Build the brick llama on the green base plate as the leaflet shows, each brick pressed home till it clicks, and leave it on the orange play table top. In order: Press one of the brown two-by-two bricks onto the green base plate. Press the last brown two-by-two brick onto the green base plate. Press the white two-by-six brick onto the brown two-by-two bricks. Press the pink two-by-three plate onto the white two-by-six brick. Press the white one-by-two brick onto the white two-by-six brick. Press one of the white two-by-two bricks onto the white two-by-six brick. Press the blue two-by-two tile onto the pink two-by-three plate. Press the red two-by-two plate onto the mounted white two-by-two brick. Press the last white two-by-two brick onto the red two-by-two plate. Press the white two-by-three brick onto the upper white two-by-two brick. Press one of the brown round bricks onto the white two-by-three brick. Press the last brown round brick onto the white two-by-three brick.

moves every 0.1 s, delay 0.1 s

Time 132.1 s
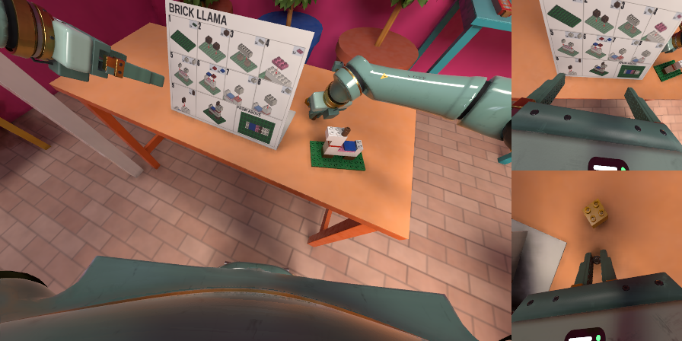C562 R549614365493591542599500517015e599545289 L440554337541571558582500442110e369555269

R500471494500501500500
R502461484500503500500
R505459474500505500500
R507460465499507500500e521472484
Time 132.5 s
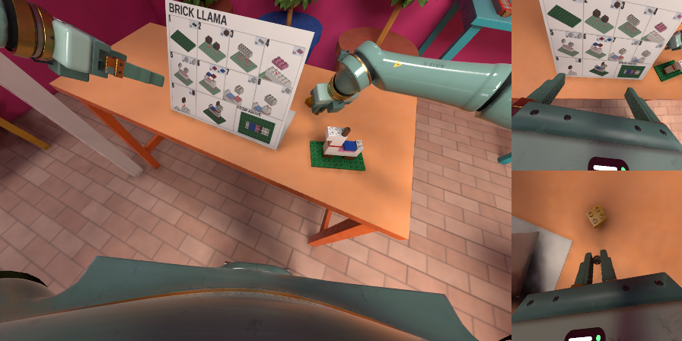C562 R550604362494590542599500515015e603539288 L440554337541571558582500442110e369555269

R507463459499508500500
R507466457499508500500
R508467456499508500500
R508467456499509499500
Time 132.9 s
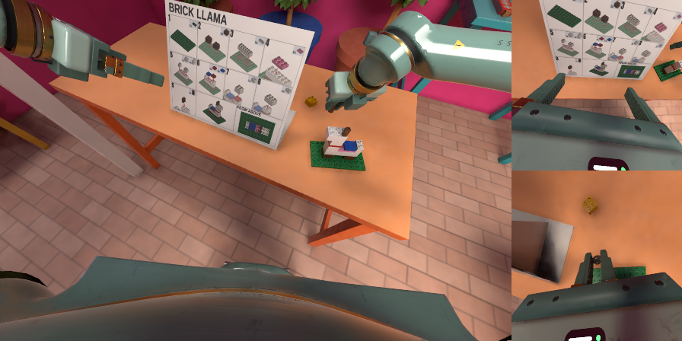C562 R552588346498590543600500504015e612528279 L440554337541571558582500442110e369555269

R507471459498509499500
R505489470498506500500
R503507482499503500500
R502511492
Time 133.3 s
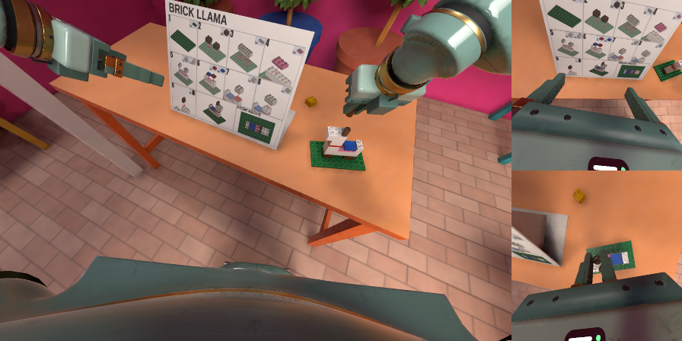C562 R555577330503590543600500493015e618522272 L440554337541571558582500442110e369555269

R501504498500501500500
R500500499
hold
hold
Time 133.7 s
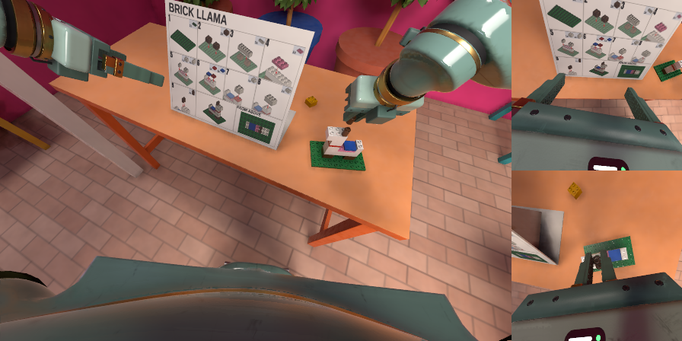C562 R556580328503590542600500492015e618523272 L440554337541571558582500442110e369555269

R500502501500500499500
R499506502
R499511501500500499500
R500514499
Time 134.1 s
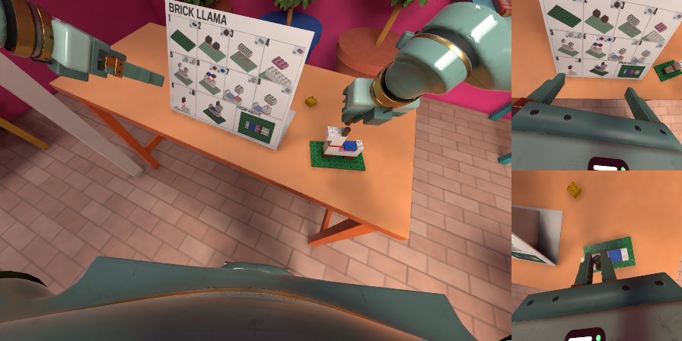C562 R555582329504591542600499492015e618524272 L440554337541571558582500442110e369555269

R500511498
R500506499
R500503500
R500502500
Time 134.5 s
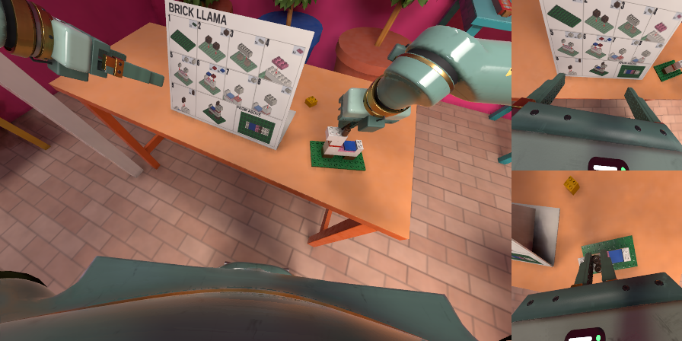C562 R555586328505590542600499492015e617526273 L440554337541571558582500442110e369555269

hold
hold
R500504500
R500506500
R500505500
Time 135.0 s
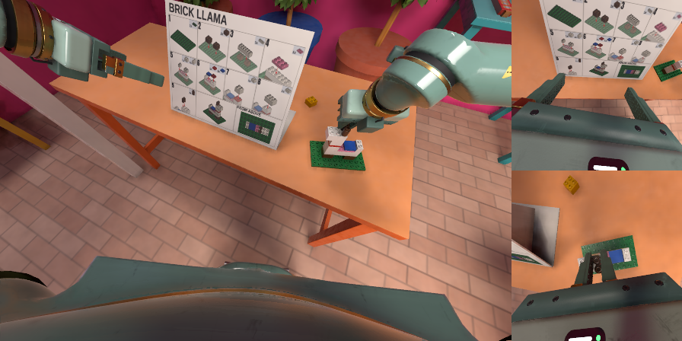C562 R555587329505590543600499492015e617527273 L440554337541571558582500442110e369555269

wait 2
R500502499
R500501499500500500515
R500500499
hold
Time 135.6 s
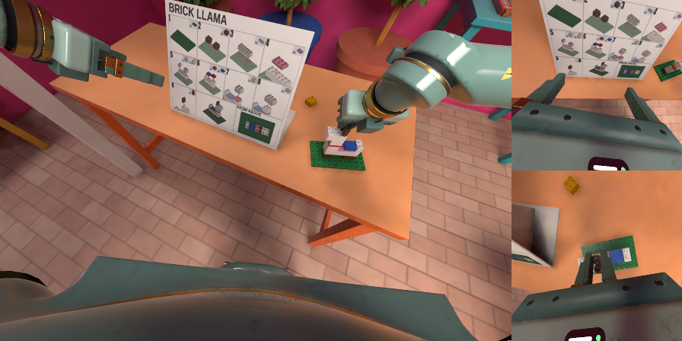C562 R555587328505590543600499492026e617527273 L440554337541571558582500442110e369555269

hold
R500498500
R500489499e499491499
R500479498
R499470493
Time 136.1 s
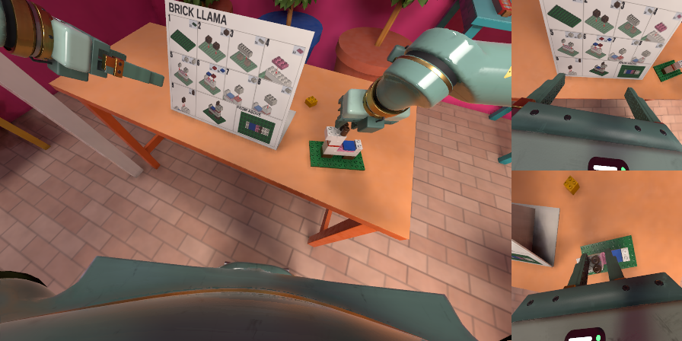C562 R555585328505590543600499492030e617525273 L440554337541571558582500442110e369555269

R499465488500500500530
R498466482
R497470477
R498477479
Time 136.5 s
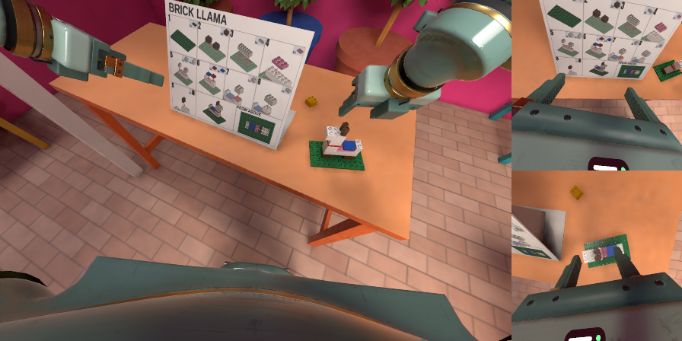C562 R555570323505590543600499492060e619517269 L440554337541571558582500442110e369555269

R499484484
R499492492
hold
hold
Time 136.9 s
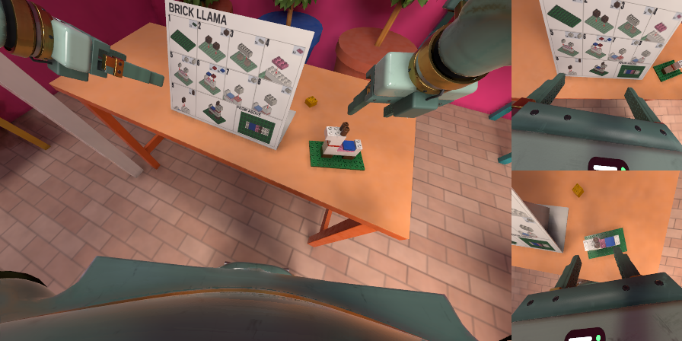C562 R554564317505590543600499491060e619515267 L440554337541571558582500442110e369555269

hold
hold
hold
hold
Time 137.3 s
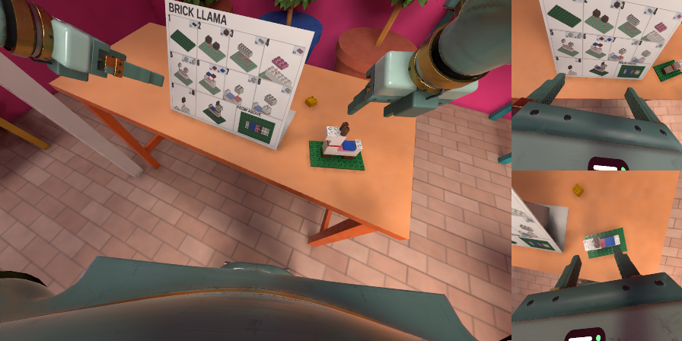C562 R554564317505590543600499491060e619515267 L440554337541571558582500442110e369555269

hold
hold
hold
hold
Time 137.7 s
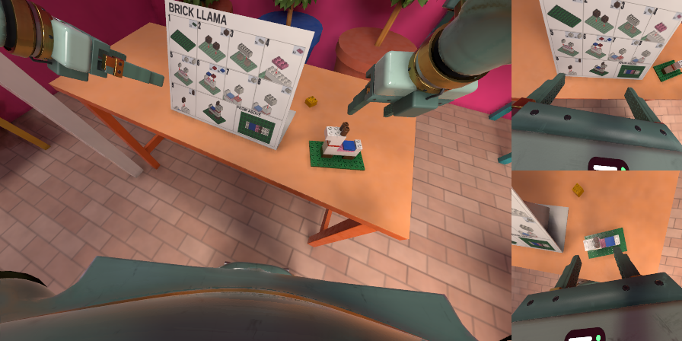C562 R554564317505590543600499491060e619515267 L440554337541571558582500442110e369555269

done
